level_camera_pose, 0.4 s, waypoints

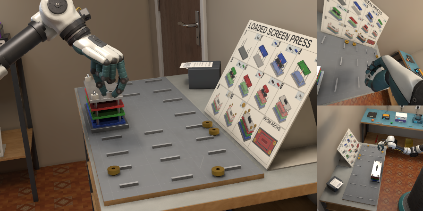R -134 301 1034, 0 100 0, 96 0 -30, 13, tips 15 32 124, 24 59 125, 6 60 125, -10 43 56, -22 42 51. Base. Camera 1327, -2 32 95, 100 7 0
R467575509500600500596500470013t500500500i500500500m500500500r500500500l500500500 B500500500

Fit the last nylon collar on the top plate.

R466575538500600500599500511000t501507498i500496499m500497499
